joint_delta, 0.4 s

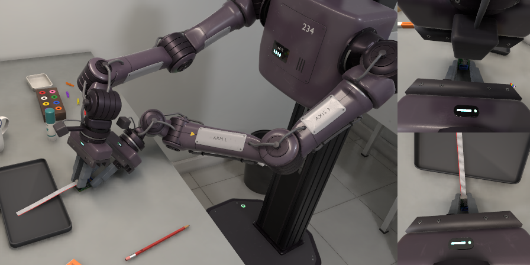R joints 59 4 -32 45 -66 -62 -102, 689 -69 28, 31 6 -95, 17 -99 0, 16. L joints 47 -4 -83 59 40 -64 -127, 656 -74 16, 87 14 -48, 17 -99 1, 29. Torso joints 680. Camera 951 664 763, -52 -62 -59, -82 55 14

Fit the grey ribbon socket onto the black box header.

R496501489490518509489493 L500499499499502495500494
